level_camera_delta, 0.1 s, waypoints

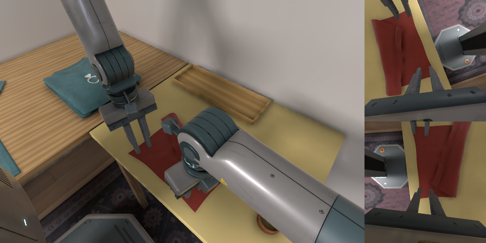R 11 493 204, -8 99 11, 82 0 57, 26. L -131 492 335, 7 99 -11, -82 0 -57, 26. Base. Camera 1343, -2 76 65, 100 3 0

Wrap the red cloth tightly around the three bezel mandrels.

R501511501500500501500 L499510500500508500500 B501500500
